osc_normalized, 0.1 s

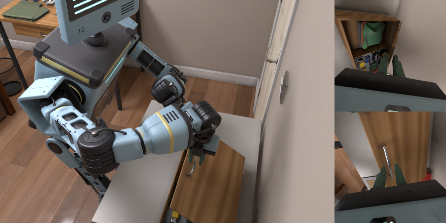R 537 -242 268, -9 1 -100, 100 0 -9, 24. L 510 -96 229, 71 -26 -65, 68 0 73, 14. Base. Camera 642 -878 1096, -22 69 -69, 96 29 -2

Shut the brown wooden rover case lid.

[-0.002, 0.001, -0.037, 0.000, 0.000, 0.000, 0.56, 0.000, 0.000, 0.000, 0.000, 0.000, 0.000, 0.74, 0.000, 0.000, 0.000]
